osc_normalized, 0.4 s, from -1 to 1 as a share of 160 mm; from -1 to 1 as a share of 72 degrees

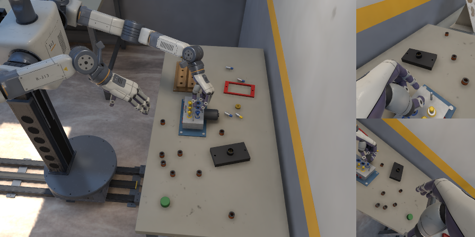R 488 -320 371, 0 0 -100, 100 0 0, 96, tips 15 -12 123, 21 106 124, 4 106 125, -13 107 122, -28 104 102. L 717 -87 127, -24 -41 -88, -87 50 0, 6, tips 15 -32 124, 16 -63 125, 6 -43 70, -10 -40 62, -22 -40 55. Base. Camera 704 -996 1144, -5 63 -77, 100 8 0

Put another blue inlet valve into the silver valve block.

[0.000, 0.000, 0.000, 0.000, 0.000, 0.000, -1.00, 0.000, 0.000, 0.000, 0.000, 0.000, 0.000, 0.000, 0.000, 0.000, 0.000, 0.000, 0.000, 0.000, 0.000, 0.000, -0.003, -0.002, 0.011, 0.012, -0.008, -0.001, 0.87, 0.000, 0.000, 0.000, 0.000, 0.000, 0.000, 0.001, 0.002, 0.008, 0.001, 0.000, 0.014, -0.002, 0.002, 0.013, 0.000, 0.000, 0.000]
